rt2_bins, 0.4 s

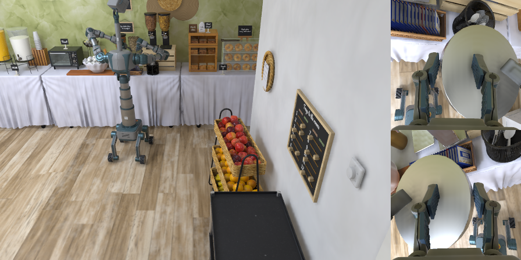R 474 -61 356, 66 28 -70, -2 -92 -39, 50. L 474 63 354, 65 -30 -70, 1 -92 40, 48. Base. Camera -3132 -1146 1384, 86 10 -50, 11 -99 0

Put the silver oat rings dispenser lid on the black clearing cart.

0 128 128 128 128 128 128 141 128 128 128 128 128 128 141 40 86 111
